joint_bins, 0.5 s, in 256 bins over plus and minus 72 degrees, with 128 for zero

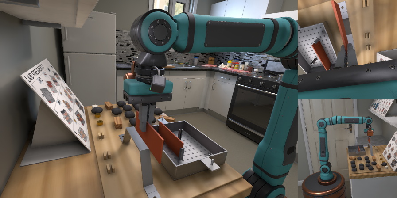R joints -7 -2 96 0 86 84, 637 67 158, 0 0 -100, 98 22 0, 4. Camera 716 420 355, -22 -92 -32, -98 20 7

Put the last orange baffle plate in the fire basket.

138 106 150 128 128 118 0
